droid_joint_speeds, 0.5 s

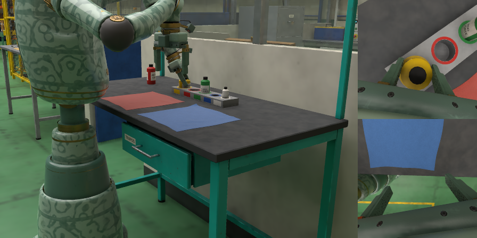R joints 58 53 -53 123 127 -137 68, 385 -248 1059, 1 0 -100, 70 -71 1, 110. L joints -66 144 16 104 23 -18 114, 497 301 915, 45 -14 -88, -30 -95 -1, 56. Torso joints 414. Base. Camera 297 -1559 1242, 8 96 -26, 100 -9 0

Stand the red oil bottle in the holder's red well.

[0.00, 0.00, 0.00, 0.00, 0.00, 0.00, 0.00, 0.00, 0.03, 0.00, -0.01, 0.02, 0.01, 0.00, -0.01, 0.34, 0.000, 0.000, 0.000, 0.000]
